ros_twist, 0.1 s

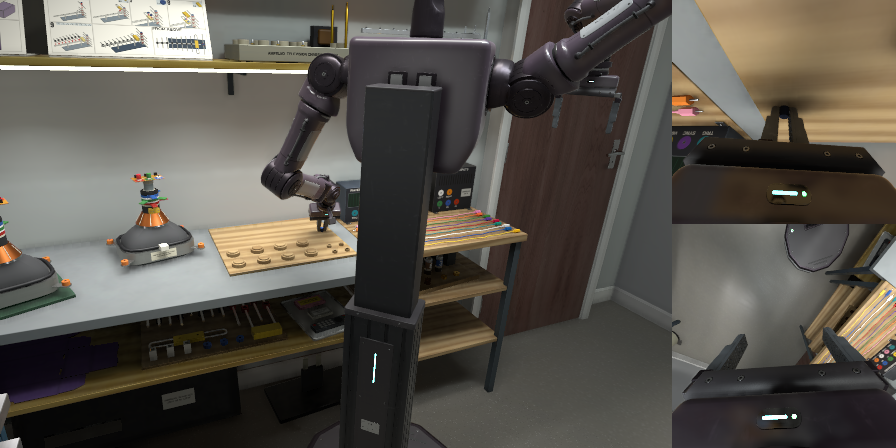R 286 -362 505, 0 0 -100, 19 98 0, 110. L 478 418 26, 42 28 -87, -56 83 0, 13. Base. Camera -1006 -219 661, 87 34 -36, 38 -93 3

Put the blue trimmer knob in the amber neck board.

right_twist: {linear: {x: 0.000, y: 0.000, z: 0.000}, angular: {x: 0.00, y: 0.00, z: 0.00}}
right_gripper: {position: 0.110}
left_twist: {linear: {x: -0.003, y: 0.005, z: 0.093}, angular: {x: 0.01, y: 0.01, z: 0.05}}
left_gripper: {position: 0.000}
cmd_vel: {linear: {x: 0.000, y: 0.000}, angular: {z: 0.00}}
